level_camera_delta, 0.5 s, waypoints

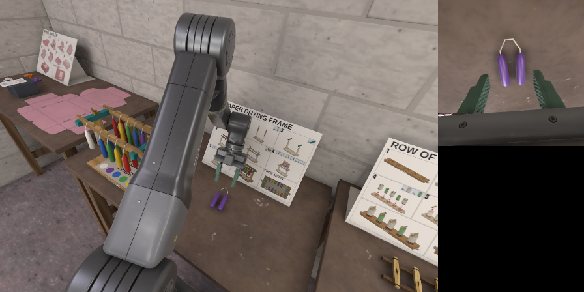R 69 579 538, -16 91 -39, 93 0 -38, 56. Base. Camera 649, 5 61 79, 100 -8 0

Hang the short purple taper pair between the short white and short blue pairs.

R497555489500500500500 B500500500
